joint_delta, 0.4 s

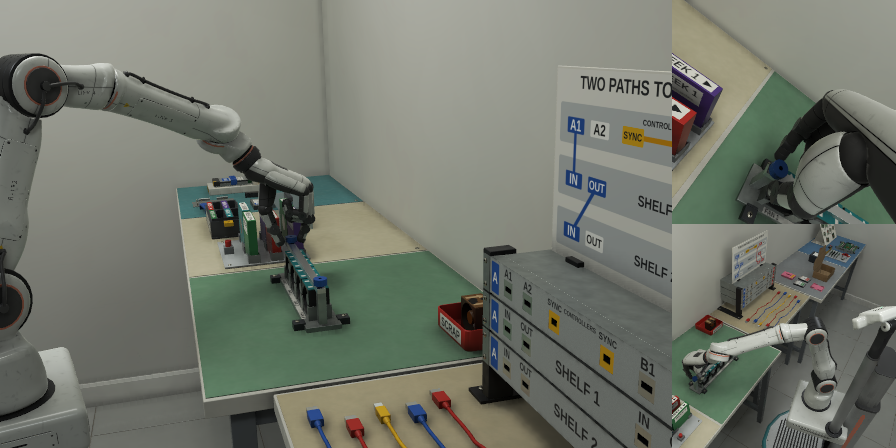R joints -24 15 98 -48 46 46, 681 208 100, 4 -1 -100, 98 -20 4, 15, tips 17 40 177, 26 90 179, 9 63 99, -14 58 89, -31 58 80. Torso joints 407. Base. Camera 120 -1239 530, 41 88 -25, 90 -43 -4

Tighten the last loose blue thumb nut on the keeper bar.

R500500500500500500485t488514500i513487499m500500499r500500500l501500500 B500500500
